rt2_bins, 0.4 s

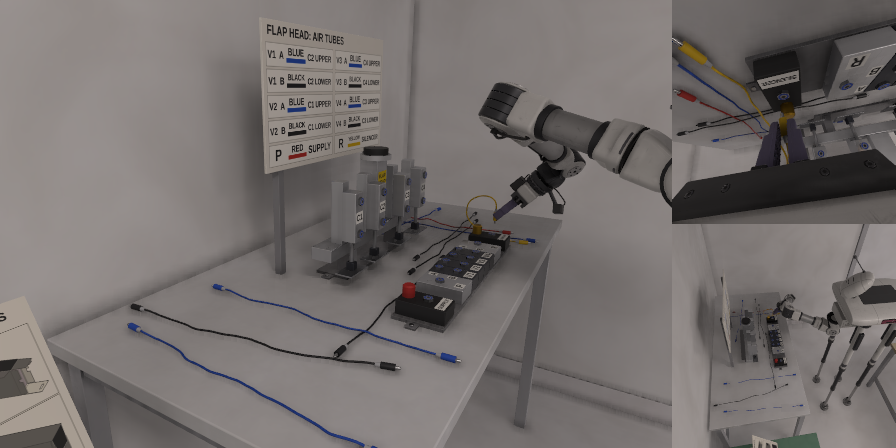R 631 -438 954, 69 1 -72, -1 100 0, 11. Base. Camera 350 891 1300, 50 -82 -28, -85 -53 1

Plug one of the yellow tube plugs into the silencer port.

0 129 131 121 128 124 126 255 128 128 128
